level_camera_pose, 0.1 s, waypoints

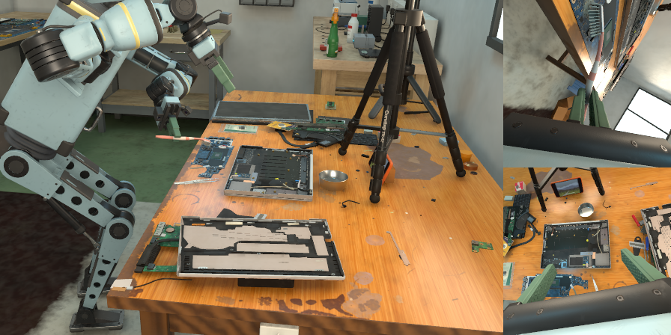R -49 311 1259, 57 82 4, 7 0 -100, 110. L -220 549 1497, 35 49 -80, 36 -86 -37, 9. Base. Camera 597, 1 40 92, 100 -3 0
R488578565557582504507500400110 L445637624535549420536414463009 B500500500

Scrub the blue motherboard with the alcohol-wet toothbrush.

R488578565557582504508500400110 L445637623533549419536414463000
